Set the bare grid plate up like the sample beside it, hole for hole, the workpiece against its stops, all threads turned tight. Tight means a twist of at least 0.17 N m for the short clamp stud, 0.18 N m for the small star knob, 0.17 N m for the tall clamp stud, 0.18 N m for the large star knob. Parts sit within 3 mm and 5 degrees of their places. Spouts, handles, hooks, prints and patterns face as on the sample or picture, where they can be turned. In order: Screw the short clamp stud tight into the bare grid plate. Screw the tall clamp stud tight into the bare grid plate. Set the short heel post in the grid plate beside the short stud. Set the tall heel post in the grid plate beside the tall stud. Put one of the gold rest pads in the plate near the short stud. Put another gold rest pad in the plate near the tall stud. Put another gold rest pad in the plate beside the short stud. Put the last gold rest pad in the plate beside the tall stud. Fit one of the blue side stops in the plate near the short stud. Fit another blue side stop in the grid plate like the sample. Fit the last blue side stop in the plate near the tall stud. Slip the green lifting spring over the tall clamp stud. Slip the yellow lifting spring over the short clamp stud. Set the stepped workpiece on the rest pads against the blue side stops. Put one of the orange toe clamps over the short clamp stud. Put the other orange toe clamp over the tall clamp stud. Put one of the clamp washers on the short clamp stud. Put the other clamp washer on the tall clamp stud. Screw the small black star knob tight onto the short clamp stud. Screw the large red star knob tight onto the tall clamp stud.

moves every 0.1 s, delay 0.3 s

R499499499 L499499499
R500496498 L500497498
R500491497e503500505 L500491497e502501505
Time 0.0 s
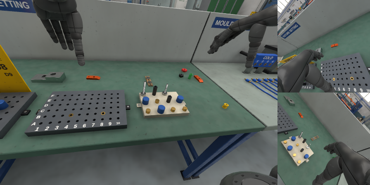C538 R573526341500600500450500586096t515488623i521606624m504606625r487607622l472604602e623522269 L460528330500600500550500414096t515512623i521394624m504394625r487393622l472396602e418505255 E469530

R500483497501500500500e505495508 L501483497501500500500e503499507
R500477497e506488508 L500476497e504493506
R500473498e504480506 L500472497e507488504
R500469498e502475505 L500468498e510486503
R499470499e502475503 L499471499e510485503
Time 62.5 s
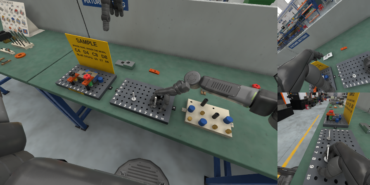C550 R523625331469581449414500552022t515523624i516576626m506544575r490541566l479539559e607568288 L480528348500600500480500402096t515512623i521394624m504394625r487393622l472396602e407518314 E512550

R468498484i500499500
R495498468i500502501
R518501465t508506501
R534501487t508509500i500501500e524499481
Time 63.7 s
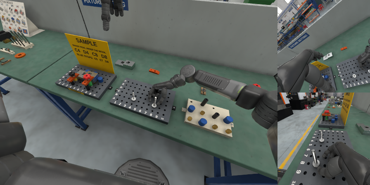C550 R518625341469581449415500552021t515521625i515570626m506544575r490541566l479539559e599569293 L480528349500600500480499402096t515512623i521394624m504394625r487393622l472396602e407517314 E512550

R532499513e506503494
R508499531t501500500e484503512
R484499534t498499500i499487498e471501522
R466500509i499490498
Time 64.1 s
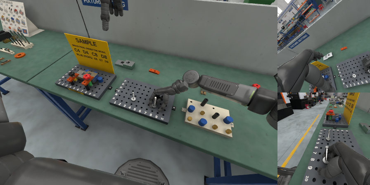C550 R522625332470581450415500552022t515523624i516576626m506544575r490541566l479539559e607567288 L480528348500600500480500402096t515512623i521394624m504394625r487393622l472396602e407517314 E512550

R469499484t498499500i499498500
R495498468i499501500
R518501464t507506501i500502501
R532503483t514506501
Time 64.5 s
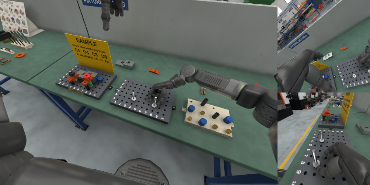C550 R518625341469581449415500552020t515521624i516570625m506544575r490541566l479539559e599568293 L480528349500600500480499402096t515512623i521394624m504394625r487393622l472396602e407517314 E512550

R533499512501501500500t504502500e509499492
R511499521507501496500t501500500
R492498518513502492500t499499500i499488498
R483498502516501490500t498499500i499486498
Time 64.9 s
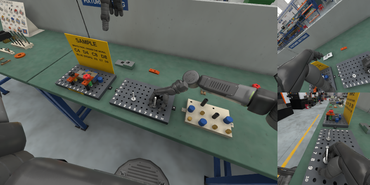C550 R522625332470581450415500552022t515523624i515576626m506544575r490541566l479539559e607567288 L480528348500600500480500402096t515512623i521394624m504394625r487393622l472396602e407517314 E512550

R487497493518500489500i500495499
R493496490519500489500i499500500e504468501
R496496492517500490500
R498497496511500493500
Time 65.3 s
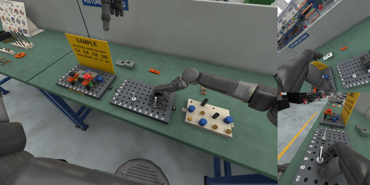C550 R522625337475587458415500552020t516523624i516572625m506544575r490541566l479539559e606563290 L480528349500600500480500402096t515512623i521394624m504394625r487393622l472396602e407518314 E512550

Ri500501500
R500500500
hold
hold
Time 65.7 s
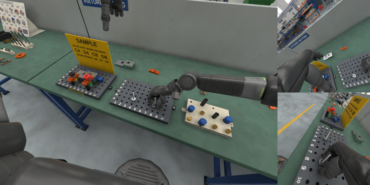C550 R520625336489598481415500553019t515523624i515570625m506544575r490541566l479539559e607552291 L480528348500600500480500402096t515512623i521394624m504394625r487393622l472396602e407518315 E512550

R500499498t500504500i500496500
hold
R500500499t500504500
R500500499t500504500i500496500
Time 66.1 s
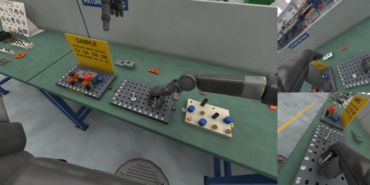C550 R520625335489598482415501553020t515523624i515571625m506544575r490541566l479539559e606552291 L480528349500600500480500402096t515512623i521394624m504394625r487393622l472396602e407518314 E512550

Rt500504500i500496500
hold
Rt501506499i501494499m500500499
R500499499501502500500t502521493i503480493m500500497r500500497l500501498
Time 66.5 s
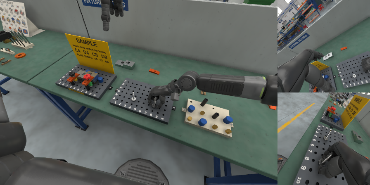C550 R520625335489598482415501553013t515527624i515567625m506544575r490541566l479539559e606552291 L480528348500600500480500402096t515512623i521394624m504394625r487393622l472396602e407518314 E512550

R501499499501508500500t504534485i506467484l500500497
R501499498500515500500t505537482i507464481m500500497r500500497
R501499498500519500500t505537482i507463481m500500497r500500497l501500498
R501499498500521500500m500500497r500500497l501501498e497477501
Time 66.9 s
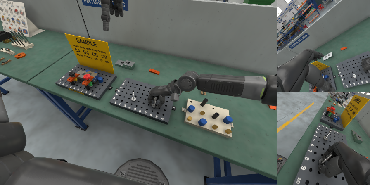C550 R520625335489598483416500554009t515530624i515564625m506544573r490541565l479539558e606552291 L480528348500600500480500402096t515512623i521394624m504394625r487393622l472396602e407518314 E512550

R501499499500521500500m500500497l501501498
R501499499500521500500t509536483m500500497r500500497l500500498
R501499500500521500500t511536483m500500497l500500498
R502499500500521500500
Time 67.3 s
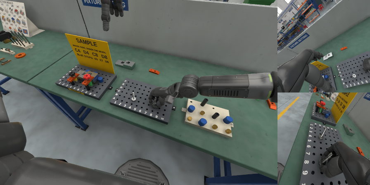C550 R520625335485598486432500573008t511531623i516564625m506544569r490541561l479540555e606545291 L480528349500600500480500402096t515512623i521394624m504394625r487393622l472396602e407517314 E512550

R502499500500522500500t515536483m500500497r500501497l500501498e505518497
R502499500501522500500
R502499500501522500500
R502499500500520500500t517536482i505465481m500501498r500501499l500501499
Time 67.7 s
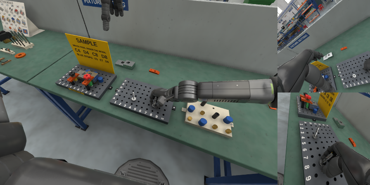C550 R519625335482598490454501589007t507532623i517564625m507544566r490541559l479540553e608548290 L480528349500600500480500402096t515512623i521394624m504394625r487393622l472396602e407518314 E512550

R503499500500514500500
Rt520536482
Rt521536482r499501499
hold
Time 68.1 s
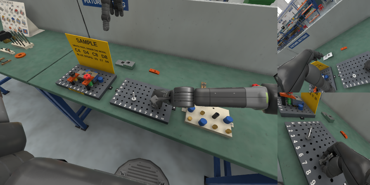C550 R519625335480598495479501598006t506532622i518563625m507545564r490542557l478541551e607554290 L480528349500600500480500402096t515512623i521394624m504394625r487393622l472396602e407518314 E512550

hold
R501499499500500500500t522537482i505465482
hold
Rt523537481
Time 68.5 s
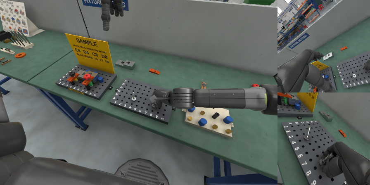C550 R519625335480598496481500598007t506532622i518563625m507545563r490543556l478542551e607555290 L480528349500600500480500402096t515512623i521394624m504394625r487393622l472396602e407518314 E512550

hold
R500499499500500500500
hold
hold
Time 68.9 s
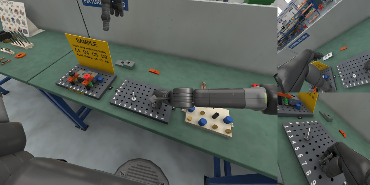C550 R519625335480598495481501598007t508532623i517563625m507545563r489543556l478542551e607555290 L480528349500600500480500402096t515512623i521394624m504394625r487393622l472396602e407518314 E512550

hold
R501498499t515527489i503473488
R502498500501502500500t505508498i500492498
R502498500t500499500i500501500
Rt500499500
Rt500499500i499502500
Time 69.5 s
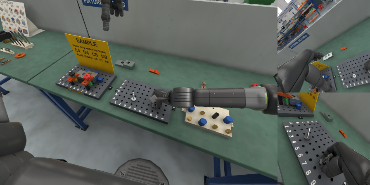C550 R519625335480598495480501598008t509532623i518564625m507545563r489543556l478542551e607555290 L480528349500600500480500402096t515512623i521394624m504394625r487393622l472396602e407518314 E512550

R501497499500500500500t501499500i500502500
R502489499500499500500t502493500i499506500m500499502r500499502l500499501
R504480498500496500500t505492501i499507500m500499506r500500504l500499504
R516475495501490498500t505494501i498505500r500499504l500499503
